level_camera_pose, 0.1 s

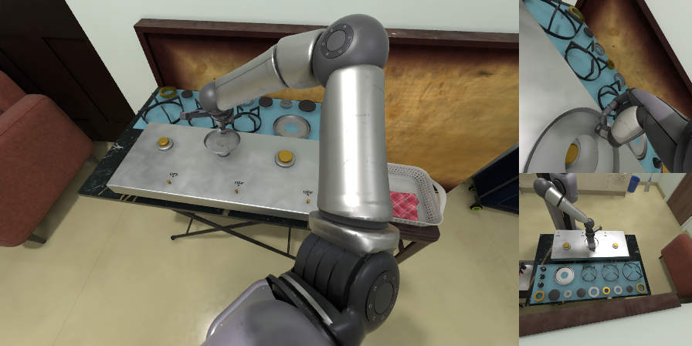R -113 465 492, -1 100 -6, 3 6 100, 0, tips 14 34 91, 16 45 92, 6 38 53, -8 36 47. Base. Head -40 55. Camera 1293, 0 82 57, 100 0 0
R472616373499600494503506600000t500500500i500500500m500500500r500500500 B500500500 E500500

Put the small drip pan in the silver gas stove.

R472617373499600497503503600001t504519485i505481484m500500501 E501500
